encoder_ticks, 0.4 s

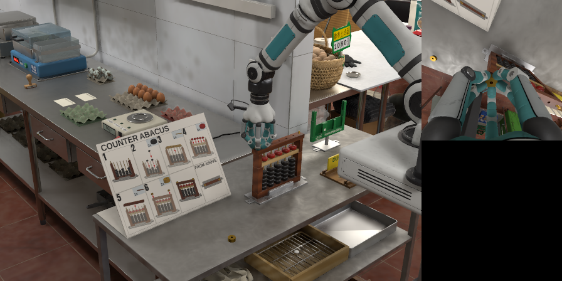R joints -6 43 97 0 40 122, 620 62 207, 0 0 -100, -43 -90 0, 18, tips 0 -18 146, 16 -5 146, 9 13 145, -10 14 145, -17 -5 145. Torso joints 866. Base. Camera -635 1212 987, 73 -55 -41, -61 -79 0
1978,2539,3149,2049,2501,3434,18,0,-18,146,16,-5,146,9,13,145,-10,14,145,-17,-5,145,866,0,0,2048

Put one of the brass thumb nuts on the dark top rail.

1977,2539,3151,2047,2500,3948,18,0,-19,146,17,-5,146,10,13,145,-10,15,146,-17,-5,145,866,0,0,2048
